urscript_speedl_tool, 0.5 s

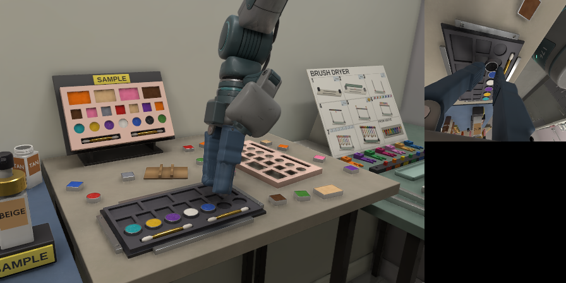R 21 247 526, -14 93 -34, 48 -24 -84, 21. Base. Camera 291, 1 31 95, 100 -2 0

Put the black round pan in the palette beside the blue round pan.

speedl(in_tool([-0.008, 0.021, 0.014, -0.02, 0.02, -0.07]), a=5)
rq_move(207)
set_base([0.000, 0.000, 0.000])
